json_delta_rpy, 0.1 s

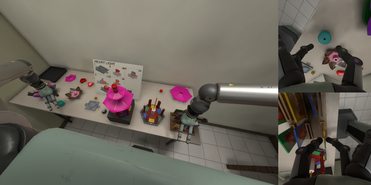R 371 -206 883, -10 1 -100, -100 -2 10, 7, tips 0 -14 145, 23 102 129, 0 10 147, -23 98 133. L 371 753 865, -2 -2 -100, 79 61 -3, 62, tips 0 41 145, 23 -103 129, 0 -39 147, -23 -103 129. Base. Head 13 53. Camera 126 19 1497, 58 13 -81, 22 -98 0

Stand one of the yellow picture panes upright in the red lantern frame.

{"right": {"grip": 0.00, "thumb": {"thumb_x": 0.0, "thumb_y": 1.2, "thumb_z": 0.0}}}
